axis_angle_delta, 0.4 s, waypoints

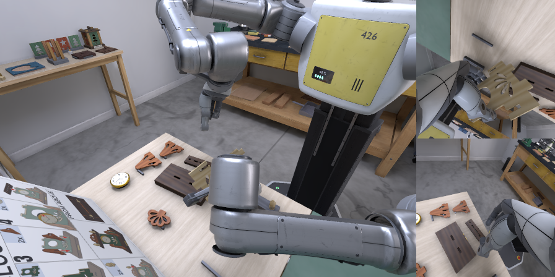R 527 -158 193, 32 7 -95, -61 -75 -26, 19, tips 16 26 122, 17 76 123, 7 47 80, -11 43 71. L 544 -25 120, -42 -84 -34, 35 -49 80, 80, tips 11 -3 134, 25 -99 135, 6 -100 135, -11 -100 131. Base. Camera 817 249 539, -47 -63 -61, -79 62 -2

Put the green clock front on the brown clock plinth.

right position: -5.0 0.3 3.0; rotation: -0.26 -0.04 0.96 25.2; gripper: 1.9; thumb: 0.0 0.0 0.0; index: 0.0 0.0 0.0; middle: 0.0 0.0 0.0; ring: 0.0 0.0 0.0
left position: -2.0 -3.9 1.5; rotation: -0.09 0.76 0.64 25.6; gripper: 6.5; thumb: 0.1 -2.1 0.0; index: 0.0 1.1 0.1; middle: 0.0 0.4 0.0; ring: 0.0 0.3 0.0
base: 0.0 0.0 0.0
